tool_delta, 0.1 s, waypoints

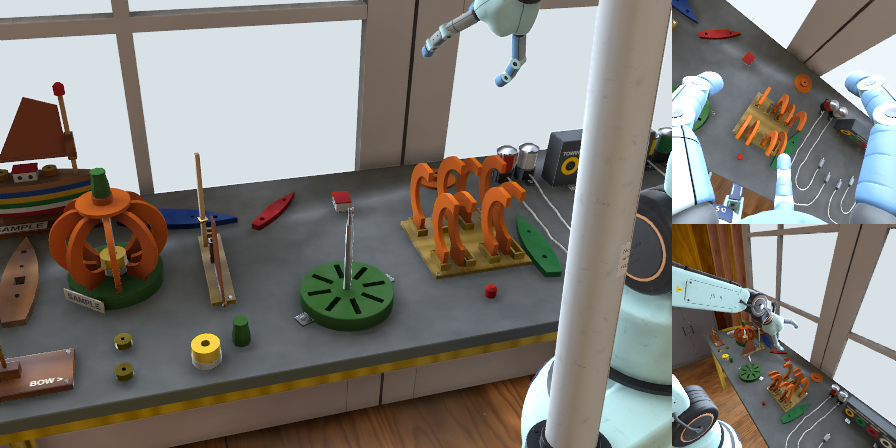R 215 343 1026, -29 75 59, 91 2 41, 127, tips 0 -71 147, 62 36 147, -62 36 147. Base. Camera 737, 2 55 83, 100 -3 0

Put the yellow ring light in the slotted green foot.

R472450524506490471480t500508500i489494500m511494500 B500500500
